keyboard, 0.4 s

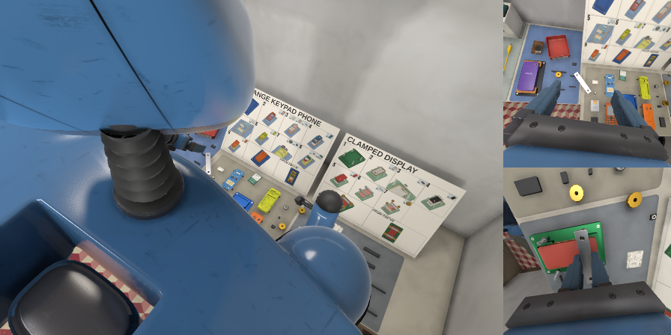R 287 1004 469, 1 100 0, 54 0 84, 19. L -144 850 737, 41 77 50, 78 0 -63, 94. Base. Camera 1879, 6 80 60, 100 -8 0

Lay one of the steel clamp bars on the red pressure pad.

R> f6 x10
